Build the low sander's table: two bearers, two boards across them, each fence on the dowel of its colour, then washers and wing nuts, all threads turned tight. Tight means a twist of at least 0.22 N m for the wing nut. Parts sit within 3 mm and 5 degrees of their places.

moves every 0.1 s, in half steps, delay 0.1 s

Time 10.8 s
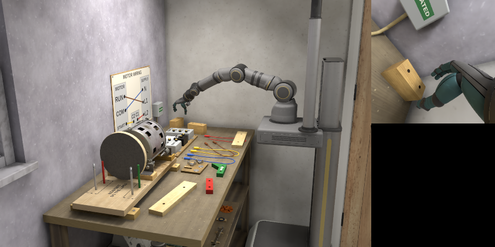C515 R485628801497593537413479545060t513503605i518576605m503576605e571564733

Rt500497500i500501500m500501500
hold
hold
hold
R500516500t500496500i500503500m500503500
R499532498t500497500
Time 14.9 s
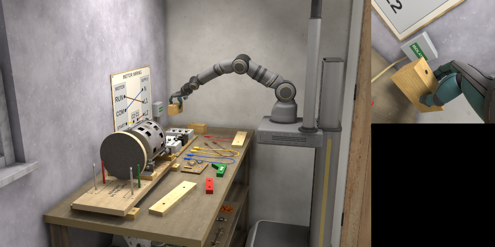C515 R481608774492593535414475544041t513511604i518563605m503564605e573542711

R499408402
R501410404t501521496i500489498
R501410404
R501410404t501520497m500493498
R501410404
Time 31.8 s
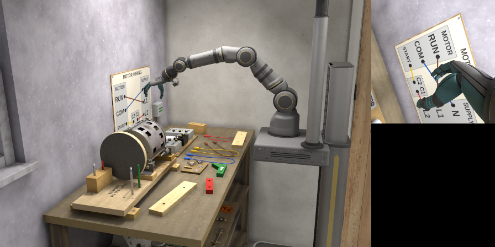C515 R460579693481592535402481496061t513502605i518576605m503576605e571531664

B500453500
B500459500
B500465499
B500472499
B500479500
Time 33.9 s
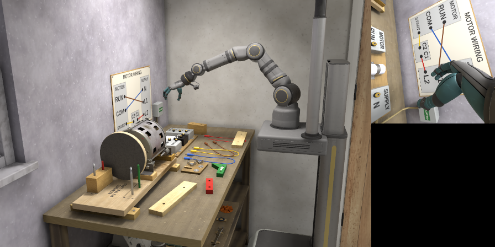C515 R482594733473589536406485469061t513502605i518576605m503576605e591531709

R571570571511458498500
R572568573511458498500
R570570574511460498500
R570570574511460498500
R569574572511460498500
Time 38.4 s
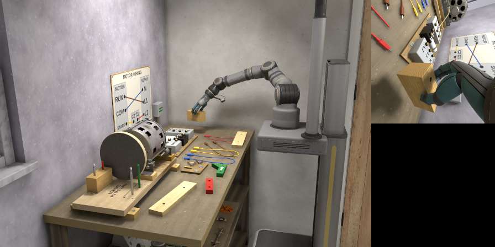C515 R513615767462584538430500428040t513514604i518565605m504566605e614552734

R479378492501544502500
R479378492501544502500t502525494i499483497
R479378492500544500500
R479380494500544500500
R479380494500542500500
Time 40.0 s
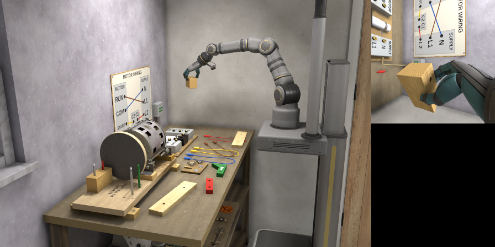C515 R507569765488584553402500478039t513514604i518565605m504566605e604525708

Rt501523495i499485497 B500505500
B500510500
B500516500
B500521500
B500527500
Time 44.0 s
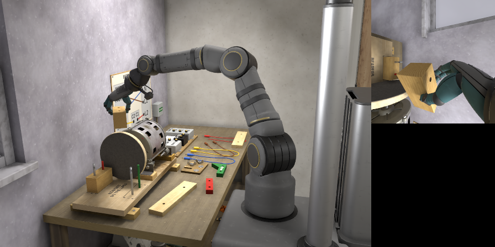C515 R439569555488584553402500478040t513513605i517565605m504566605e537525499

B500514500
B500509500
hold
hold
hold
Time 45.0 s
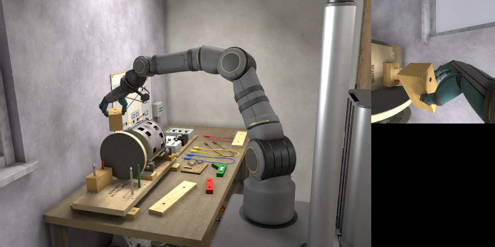C515 R437570549489584553402500480040t513513605i517565605m504566605e534525492

R484582461502536499500
R505592469503540500500
R530590482503542500500
R554582495501542502500
R566574503501542502500
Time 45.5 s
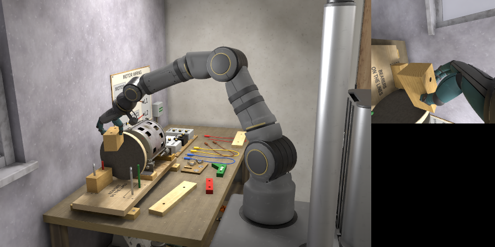C515 R436586543503583555400500504040t513513605i517565605m504566605e527523483

R563558509501536502500
R550542509500528500500
R531522508500518500500
hold
hold
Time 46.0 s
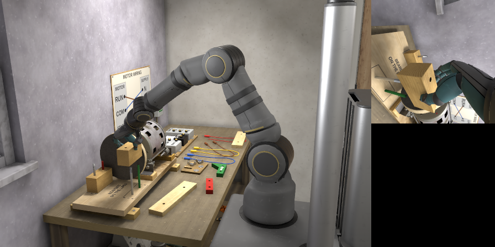C515 R449599544515583554404499529040t513513605i517565605m504566605e524522474

hold
hold
R504504502
R508508503
R512512505
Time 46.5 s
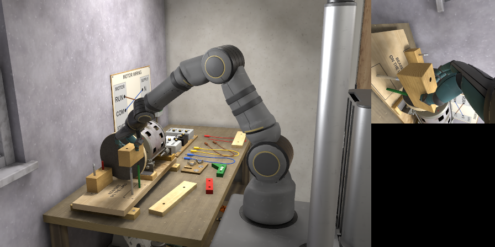C515 R449600544516583553404500530040t513513605i517565605m504566605e524522474

R511510506
R508510503
R504510502
R501510502
R500512500
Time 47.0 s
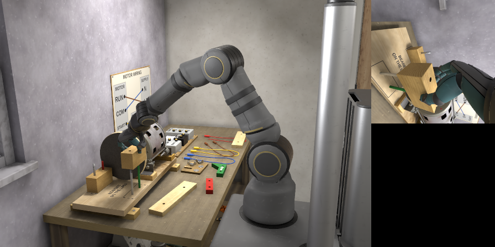C515 R451602545516583553404499529040t513513605i517565605m504566605e523522474

R500516500
R501518502
R500520500
R500524500
R500542500
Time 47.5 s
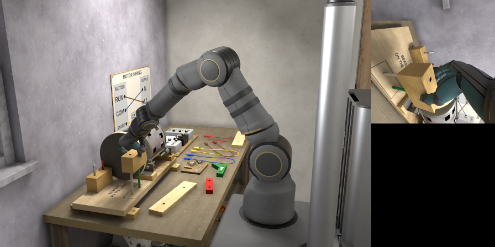C515 R451606544516583553404499529040t513513605i517565605m504566605e520523473

R501564502
R501578502499500498500
R500576500e401582414
R498564501e417584426
R498552501503500500500e439574445
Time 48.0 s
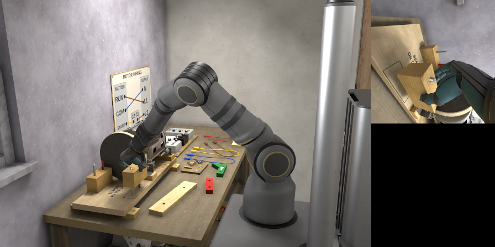C515 R451622544517583552404500529040t513513605i517565605m504566605e503536460

R500538503
R501528502
R501518502
R501514502
R501508502
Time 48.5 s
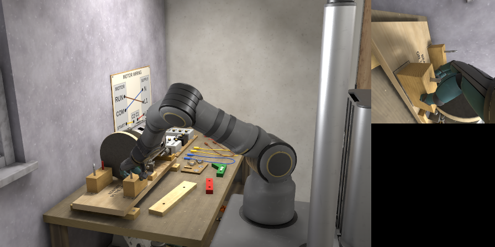C515 R451628545516583553404500529040t513513605i517565605m504566605e497544456

hold
R500500500
Rt500523495
hold
Rt500518496i500488498m500493498
R501500502t500506500i500496500m500498500
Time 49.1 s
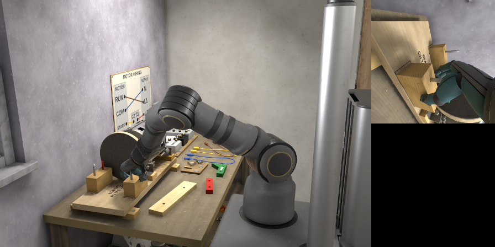C515 R451629544516583553404500529040t512513605i517565605m504566605e497545455

Rt501500500i500501500m500501500
Rt501499500i500502500
Rt501499500i500502500m500502500
Rt500498500i500502500m500502500
Rt500494500i500505500m500506500
Rt500492500i500507500m500508500
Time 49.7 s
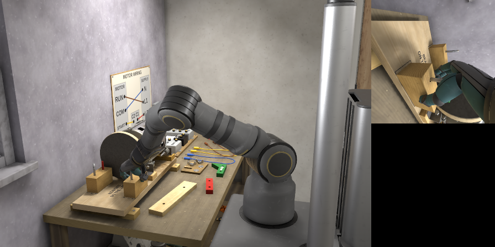C515 R451629545516583553404500529048t513509605i518569606m504570605e497545455

Rt500494500m500505500
hold
Rt500500499
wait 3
Rt500500501
hold
R500496500
R498478494
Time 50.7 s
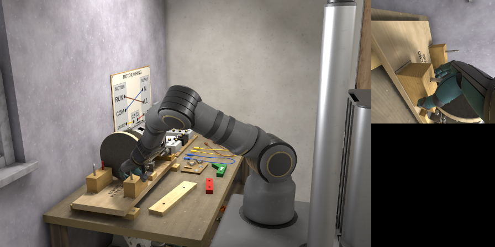C515 R451629545516583553404500529058t513504605i518575606m503575605e497545455

R495458488
R494436481498500501500
R496426477497502500500t500496500i500504500m500504500
R502420475t500492500i500508500m500508500
R514418483500504500500
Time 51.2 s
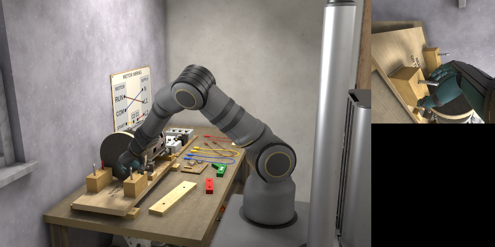C515 R450617540517584552405500530066t513500605i518579606m503578605e510529464

R548442503500510497500
R580476525498516494500
R593514533496518493500
R589540529496516495500e494502490
R577556521497514497500e481510493
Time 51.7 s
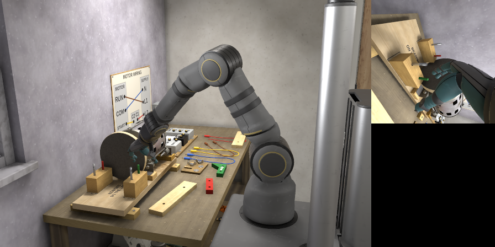C515 R465612544524583549408503539074t513496605i518583606m503582605e521522468

R564562516497510497500
R551560516497508497500
R545558519
R550570520499504498500
R557584522499504498500
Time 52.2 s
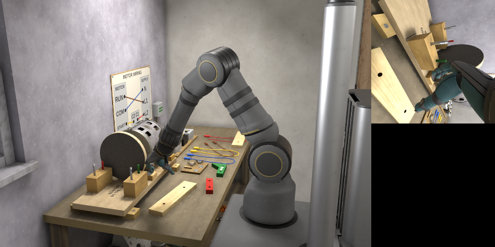C515 R478626547529584547411506545074t513496605i518583606m503582605e521524477

R552582521
R543568516500504500500
R526540509
hold
R504506502
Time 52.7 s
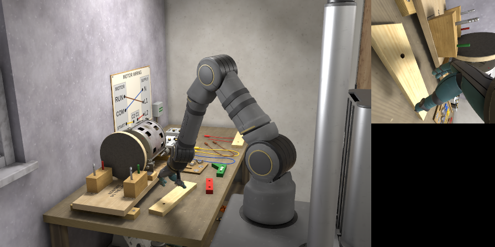C515 R486638550530584546412506547074t513496605i518583606m503582605e521528488

hold
hold
R500514500i500499500m500498500
R500528500t500503500i500496500m500496500
R501540502
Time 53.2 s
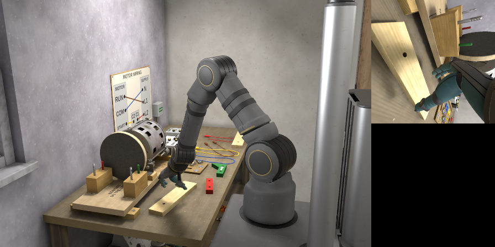C515 R487641550530584546412506547071t513497605i518581606m503581605e520530490

R500540500t500503500m500498500e482526521
R500538500t500505501i500497501m500497500e483526520
R500534500498498501500t500500499i500500499m500499500e485522516
R500522500t500504500i500497500m500498500e492516512
Rt500512500i500492500m500496500e497508505
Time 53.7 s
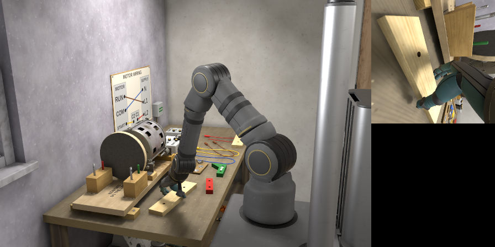C515 R487648550530584546412506547064t513501605i518577606m503577605e517534493

Rt500499500i500501500m500501500
R500500500t500498499i500501500m500498500
Rt500496499m500495500
Rt500497500i500501500m500495500
Rt500501500m500500499
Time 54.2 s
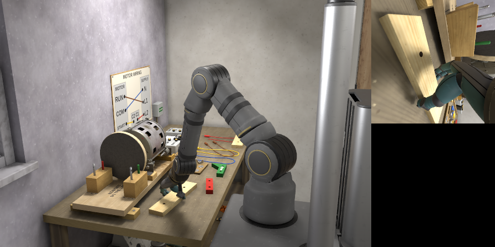C515 R487649550529584546412506546060t513503605i517576606m504573605e517535494

Rt500513500i500493500m500498499
Rt501526497i500485499m500494499
Rt502532494i500480498m500490499
Rt502529495m500489499
Rt502531493i500478497m500485498
Rt501530493i500479497
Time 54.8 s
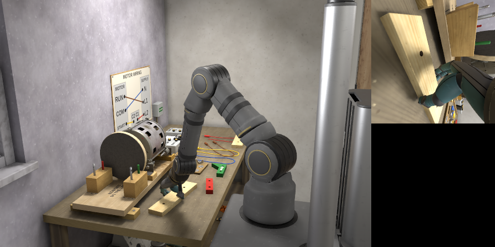C515 R487649550529584546412506546052t513508605i518572605m503572605e517535494

Rt501529494i500481498m500487498
Rt501526495i499483498m500489498
Rt500522497i499487499m500491499
Rt500518498i500489499m500493499
R498496501t500514499i500492500m500494500
R497476500t500513499i500493500
R493454492
R478436472502500499500t500520498i500488500m501491499
R461428446t501526496i500484499m501489498
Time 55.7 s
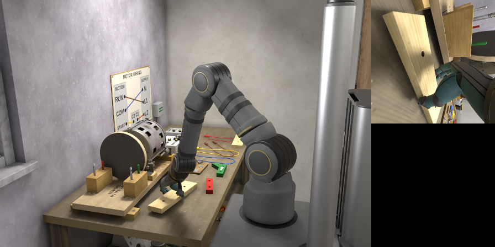C515 R486644550529584546412506546053t513507605i517573605m503572606e519531490

R443428422t501527495i500483498
R434432409t501529495i500483498m500488498
R430436404t501528495
R429438400500498500500t501527495i499484498m500489498
R432442397499492498500t501526496i499485499
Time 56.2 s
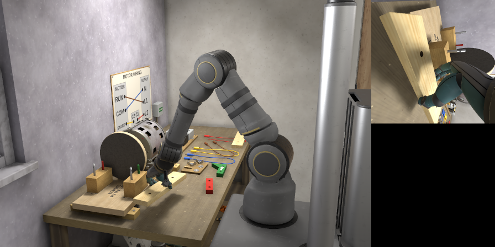C515 R475631535530583546412506546052t513507605i518572606m504572605e519524474

R434448393499484498500t501524496i499486499m500490498
R434456391499474498500t501523497i500487499
R435464389498466501500t500521497i500488499m500491498
R436470394498460501500t500519498i500489499
R442478402500458500500t500521497i499488499
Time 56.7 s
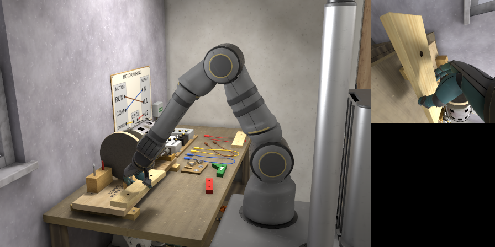C515 R458619509522584550405506531053t513507605i518572606m504572605e525520464

R448486426500454500500
R458496449500454500500t501522497i500487499
R466502476498452501500
R471508491498452501500
R476514505499452498500
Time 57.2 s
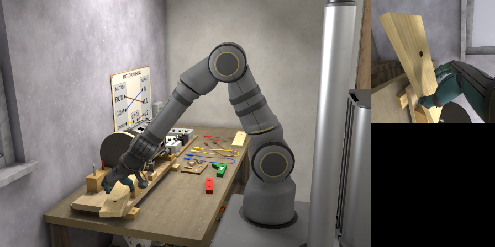C515 R448617496505583555400506500053t513507605i518572605m504572605e525519463

R479518513499454498500
R482520521499454498500
R484522527499452498500
R484522530500452500500
R484520533498452501500
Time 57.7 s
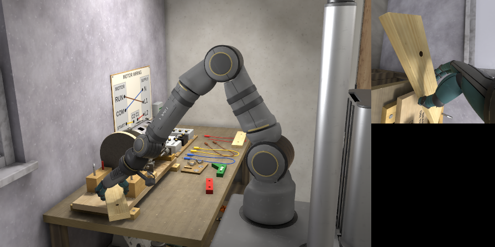C515 R442622499485584552408507462053t513507605i518572605m504572605e525523480

R481516536500452503500
R480514538500452503500
R482518537500452503500
R483520539500452503500
R485522537498452501500
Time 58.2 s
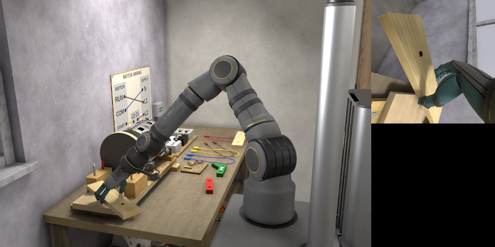C515 R438627507468584544427507432053t513507605i518572605m504572605e531535504

R485522537498452501500
R483524536498454501500
R483524536500454500500
R483522536500456500500
R485520532500460500500
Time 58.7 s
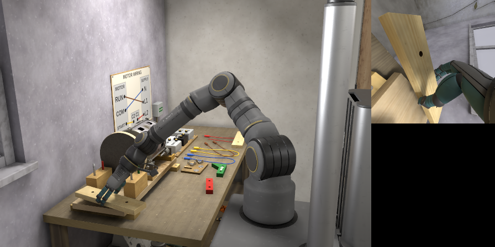C515 R434632514455584530452506412053t513507605i518572605m504572605e530545512

R489512520500472500500
R495506510
hold
hold
hold
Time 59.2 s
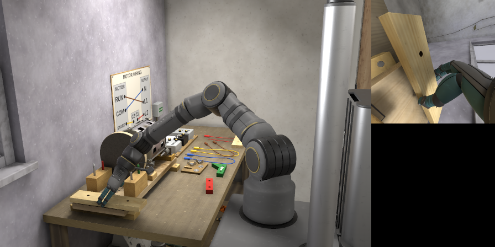C515 R432634517450584521470506405053t513507605i518572605m504572605e525551513

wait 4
R497506500498498501500
R497516500497498503500e490512501
R497520500e489512499
R498518501e487508498
R500510500
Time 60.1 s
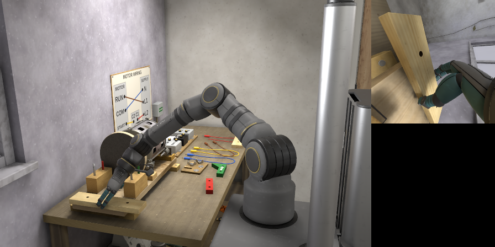C515 R432637517449584520470505405053t513507605i518572605m504572605e523553513

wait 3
Rt500517499i499490500m500493499
Rt500506500i500497500m500497500
Rt500499500i500501500m500501500
R500500500t500499500
Rt500499500i500502500m500502500
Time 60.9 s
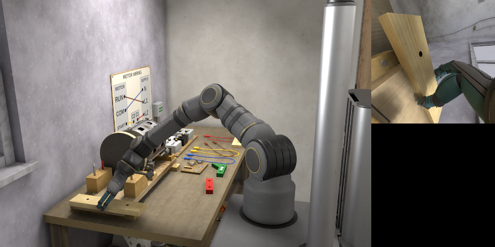C515 R432638517449584520470505405056t513505605i518573606m504573605e523553513

Rt500498500i500502500m500502500
Rt500494500i500506500m500506500
Rt500493500i500506500m500506500
Rt500495500m500505500
Rt499499500
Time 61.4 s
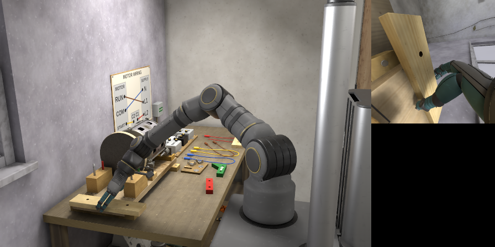C515 R432638517449584520470505405069t513498605i518580606m504579605e523553513

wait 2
R500476500
R498456494503500497500t500502500i500498500m500497500e496460474
R496446477515502493500t500508500i500493500m500491500e482434449
R491456460525504486500t500511500i500489500m500488500e470422423
R490472455534506481500t500511500i500489500m500488500e462428411
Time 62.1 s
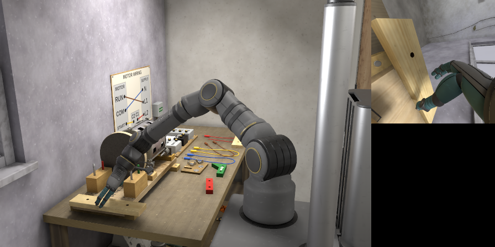C515 R431632515451584524470510405060t513502605i518576606m504575605e521544506

R493490461538508480500t500510500i500489500e457442405
R495500470538508480500t500508500i500496500m500495500e454458405
R496506477540508479500t500503500i500496500m500496500e453470400
R497508481540508479500t500503500e453482398
R497510484541508480500t500503499i500496499e453492395
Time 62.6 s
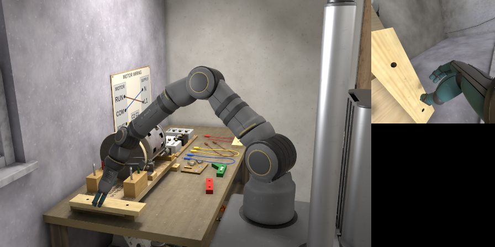C515 R430630509466580549469540414037t513514605i518564606m504563605e510535485

R497510484541508480500t501511498i500492498m500496499e455504393
R498512486541508480500t500501500i499500500m499500500e454516389
R498514486540508479500i500502500e455528385
R499512487540508479500i500504501e459540382
R498512489540506479500m500501500e463554384
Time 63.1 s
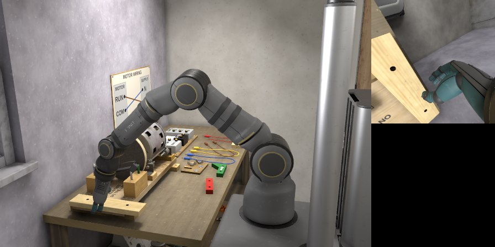C515 R430633506481566573473568432032t513518604i518562605m503562605e501539462

R498512489541506480500e469564392
R496514490541506480500t500499500e473574402
R496514490541508480500e476584412
R496514490541508480500e481590424
R496516490541508480500e485598437
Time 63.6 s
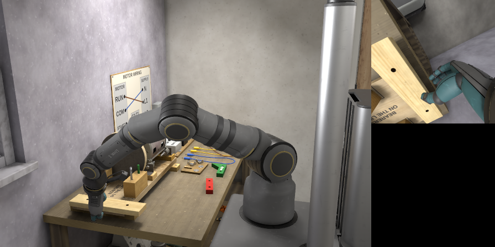C515 R430635505493546589481587454034t513516605i518563605m503563605e495551444

R496516493541508480500e486604451
R495518494540508479500e491602468
R495518494538508480500e490600485
R495518497534506481500e492592497
R497512497524504487500
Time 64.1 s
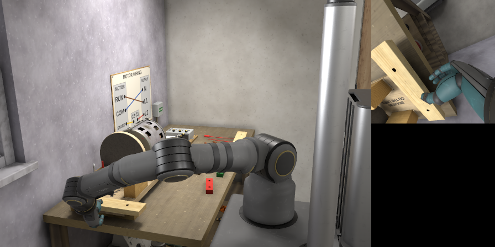C515 R429638503505515599496599485034t513516605i518563605m503563605e492576434

hold
hold
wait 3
R500500503
R501500504
hold
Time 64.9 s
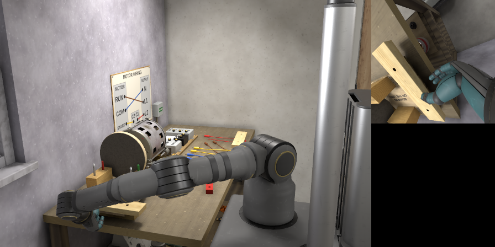C515 R429639503507507600500600493034t513516605i518563605m503563605e492580435

hold
hold
R500502518
R499504533t500503500i500497500m500497500e495516512
R500506543t500505500m500499500e495526512
R500504540t501513497i500491498m500496499e496524511
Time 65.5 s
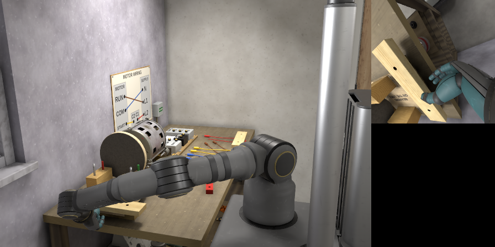C515 R429639506507507600500600493031t513518605i518561606m503561605e491582436

R500504537t500503500i500497500m500499500e498516513
R500500534501500502500t500497500i500501500e495514512
R503502524
hold
hold
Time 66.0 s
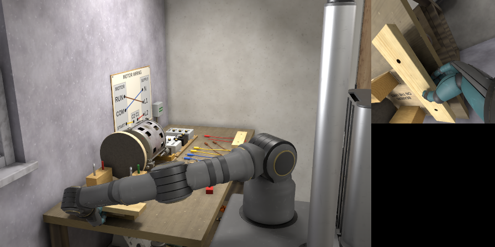C515 R429640513507507600499600493027t513520604i518559605m503560605e491585438

Rt500502500i500498500m500498500
Rt500504500i500496500m500495500
Ri500496500
Rt500503500i500496500m500495500
Rt500503500i500496500m500495500
